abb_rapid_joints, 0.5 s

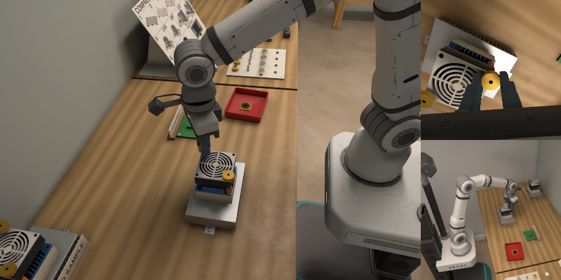R joints -24 14 105 -1 62 -11, 495 189 142, 0 -1 -100, 57 -82 1, 23. Torso joints 360. Camera 324 642 650, 22 -67 -71, -96 -26 -6
MoveAbsJ [-23.7,13.7,104.9,-0.5,61.6,-10.7], vmax, fine, tool0;
g_MoveTo 23.3;
Set_torso [359.6];

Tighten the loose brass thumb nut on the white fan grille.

MoveAbsJ [-23.7,13.6,105.1,-0.4,61.2,55.5], vmax, fine, tool0;
g_MoveTo 18.3;
